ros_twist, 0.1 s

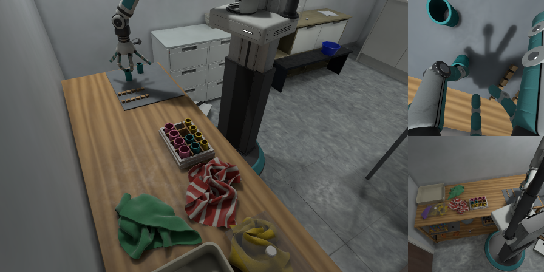R 453 -445 110, 0 1 -100, 74 68 1, 48, tips 0 -32 146, 113 -37 129, 19 26 146, -19 26 146, -113 -37 129. Base. Camera 1054 738 769, -54 -50 -68, -71 70 5

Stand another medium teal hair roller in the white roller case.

twist: {linear: {x: -0.022, y: -0.108, z: -0.047}, angular: {x: -0.01, y: 0.04, z: -0.06}}
gripper: {position: 0.048}
thumb: {thumb_x: 0.000, thumb_y: 0.000, thumb_z: 0.000}
index: {index_x: 0.000, index_y: 0.000, index_z: 0.000}
middle: {middle_x: 0.000, middle_y: 0.000, middle_z: 0.000}
ring: {ring_x: 0.000, ring_y: 0.000, ring_z: 0.000}
little: {little_x: 0.000, little_y: 0.000, little_z: 0.000}
cmd_vel: {linear: {x: 0.000, y: 0.000}, angular: {z: 0.00}}
